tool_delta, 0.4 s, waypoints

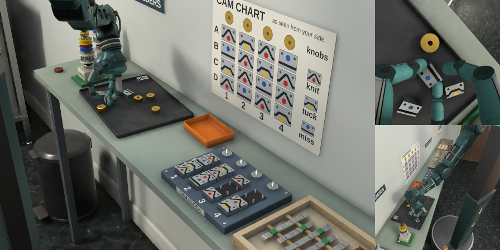R -263 703 1387, -25 97 -7, -70 -13 70, 32, tips 0 -28 152, 15 9 148, -24 14 152. Base. Camera 729, -1 50 87, 100 1 0

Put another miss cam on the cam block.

R506502475500500500480t500510496i496497499m513493495 B500500500
